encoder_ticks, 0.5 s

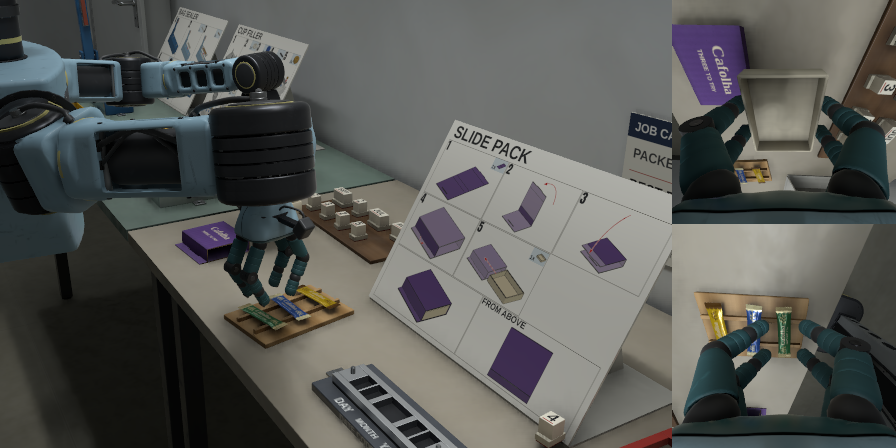R joints 107 54 -111 132 -88 78 58, 348 -161 850, -1 0 -100, -95 -31 1, 30, tips 19 -23 131, 19 23 131, -19 23 131, -19 -23 131. L joints 74 44 -72 107 82 -95 -110, 460 144 866, 2 -7 -100, 98 17 1, 72, tips 19 43 131, 19 -45 131, -19 -44 131, -19 44 131. Torso joints 604. Base. Camera 25 -1088 1337, 39 84 -37, 91 -42 0
3263,2664,780,3553,1050,2935,2711,30,19,-23,131,19,23,131,-19,23,131,-19,-23,131,2886,2549,1232,3264,2977,962,799,72,19,43,131,19,-45,131,-19,-44,131,-19,44,131,604,0,0,2048

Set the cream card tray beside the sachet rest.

3255,2665,773,3553,1035,2927,2712,31,19,-23,131,19,24,131,-19,23,131,-19,-24,131,2877,2345,1179,3303,2927,956,1036,57,19,35,131,19,-34,131,-19,-33,131,-19,33,131,603,0,0,2048
